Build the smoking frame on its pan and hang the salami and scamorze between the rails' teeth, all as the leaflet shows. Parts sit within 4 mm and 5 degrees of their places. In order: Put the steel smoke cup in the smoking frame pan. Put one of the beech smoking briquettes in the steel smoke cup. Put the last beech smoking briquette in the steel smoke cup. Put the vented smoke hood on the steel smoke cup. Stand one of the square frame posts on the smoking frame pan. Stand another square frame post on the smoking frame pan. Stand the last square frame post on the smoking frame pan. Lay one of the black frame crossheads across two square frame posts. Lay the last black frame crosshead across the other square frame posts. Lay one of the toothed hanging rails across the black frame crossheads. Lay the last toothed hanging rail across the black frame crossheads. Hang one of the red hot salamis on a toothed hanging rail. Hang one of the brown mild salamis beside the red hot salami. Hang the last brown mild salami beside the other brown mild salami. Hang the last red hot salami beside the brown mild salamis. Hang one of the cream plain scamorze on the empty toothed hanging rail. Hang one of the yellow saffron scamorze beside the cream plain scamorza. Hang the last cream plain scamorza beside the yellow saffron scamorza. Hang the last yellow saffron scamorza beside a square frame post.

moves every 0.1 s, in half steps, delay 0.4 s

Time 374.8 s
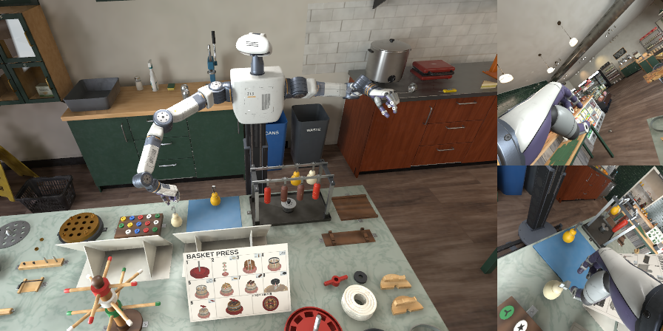C538 R396775524501600499591499540017t515524624i516569626m506543574r490540566l479539559e389689581 L654663546532564431472577558017t515476624i515431626m507457574r490460566l478461560e647692665

R499500498
hold
hold
hold
R500518500500494500500
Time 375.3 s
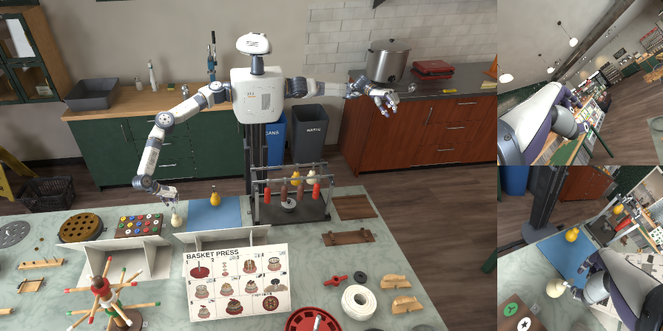C538 R396776524500600499591500541017t515524624i516569626m506543574r490540566l479539559e391691579 L654663547532564430472577558017t515476624i515431626m507457574r490460566l478461560e647692665

R500534500500488500500
R502542499
R501536497500494500500
R500522500
hold
hold
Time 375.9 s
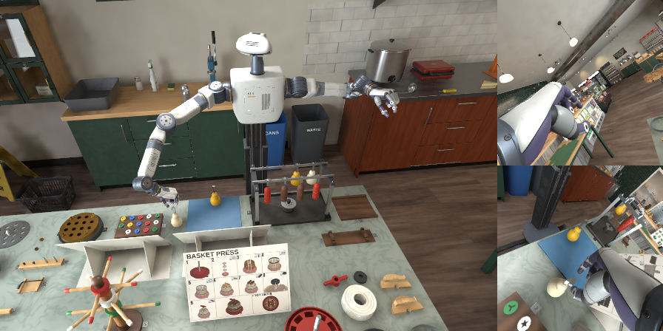C538 R396779524500600500590500544017t515524624i516569626m506543574r490540566l479539559e394693578 L654663547532564430472577558017t515476624i515431626m507457574r490460566l478461560e647692665

hold
hold
Rt500511500i500489500
Rt500503500i500495499
Rt500502500i500496499
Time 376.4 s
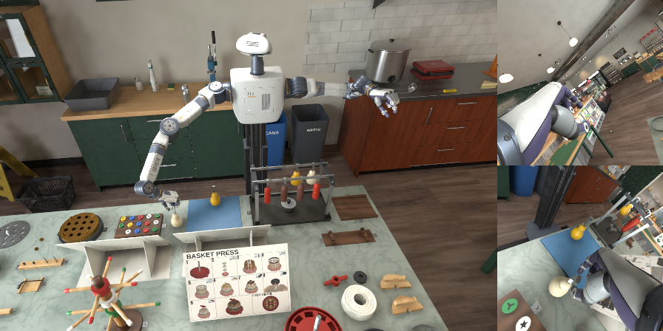C538 R396784524500600500589500546017t515524624i516569626m506543574r490540566l479539559e397697576 L654663546532564431472577558017t515476624i515431626m507457574r490460566l478461560e647692665

R500500500t500503500i500496500
Rt500503500i500497500
Rt500504500i500496500
Rt500501500
Rt500506498i501492498m500500499r500500499l500500499
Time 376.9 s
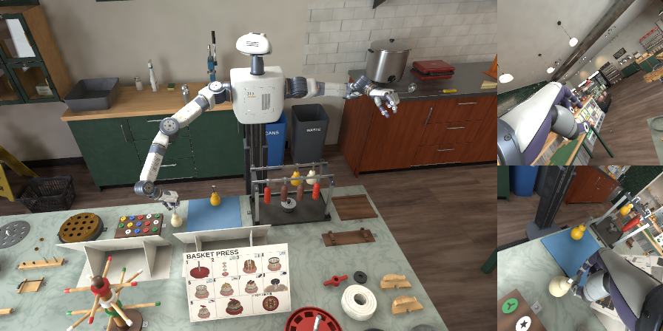C538 R396784524500600500589500546009t515529624i516563625m506543574r490540566l479539559e397697576 L654663546532564431472577558017t515476624i515431626m507457574r490460566l478461560e647692665

Rt501512496i502487495m500500497r500500497l500500497
Rt502515495i503485494l501500497
Rm500500497r500500497
Rt501515495m500500497r500500497l501501498
Rm500500497l500500498
Rm500500497r500500497l500500498
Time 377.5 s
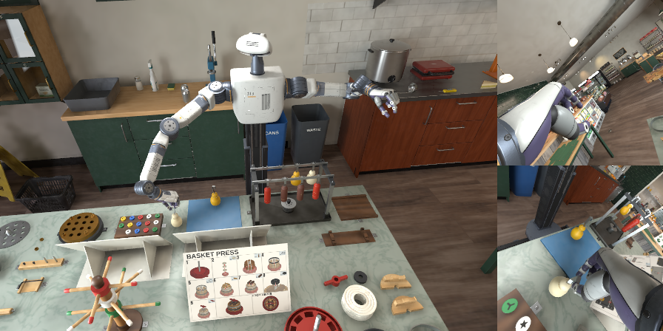C538 R396784524500600500589500546003t515533624i516558625m506543573r490540565l479539558e397697576 L654663546532564431472577558017t515476624i515431626m507457574r490460566l478461560e647692665

Rt502515495m500500497l500500498
Rm500500497r500501497l500501498
hold
Rt503514496m500501498l500501498
R501484502500502500500m500501498r499501499
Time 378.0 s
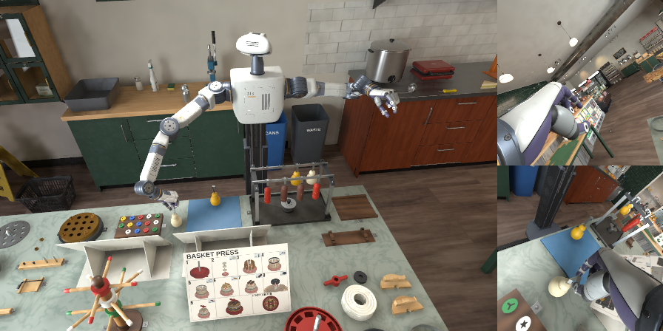C538 R396784524500600500589500546002t514533624i517558625m507543568r490540560l479539554e397697576 L654663546532564431472577558017t515476624i515431626m507457574r490460566l478461560e647692665

R503456503500504500500
R509440511500512500500
R519448524498524501500t502515495r500501499l500501500
R529468537496534502500
R536484543496540500500
